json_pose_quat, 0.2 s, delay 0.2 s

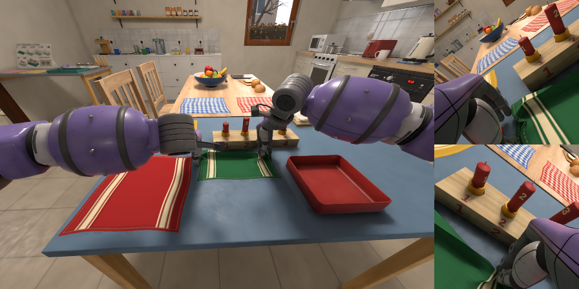R 632 -177 23, -20 0 -98, 98 -2 -20, 0, tips 15 38 125, 21 49 125, 5 48 125, -13 47 122. L 622 44 19, 21 0 -98, -98 0 -21, 33, tips 15 -24 124, 21 -72 125, 4 -72 125, -12 -72 122. Base. Camera 235 -4 335, 82 -4 -57, -5 -100 0
{"right": {"position": [0.632, -0.177, 0.023], "rotation": [0.068, -0.710, -0.697, 0.072], "gripper": 0.000, "thumb": [0.015, 0.038, 0.125], "index": [0.021, 0.049, 0.125], "middle": [0.005, 0.048, 0.125], "ring": [-0.013, 0.047, 0.122]}, "left": {"position": [0.622, 0.044, 0.019], "rotation": [0.073, -0.705, 0.702, -0.074], "gripper": 0.033, "thumb": [0.015, -0.024, 0.124], "index": [0.021, -0.072, 0.125], "middle": [0.004, -0.072, 0.125], "ring": [-0.012, -0.072, 0.122]}, "base": [0.000, 0.000, 0.000]}

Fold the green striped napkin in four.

{"right": {"thumb": [0.018, 0.064, 0.115], "index": [0.019, 0.033, 0.118], "middle": [0.005, 0.043, 0.122]}, "left": {"position": [0.603, 0.045, 0.018], "rotation": [0.073, -0.705, 0.702, -0.073], "gripper": 0.038, "thumb": [0.015, -0.019, 0.125], "ring": [-0.012, -0.072, 0.121]}}
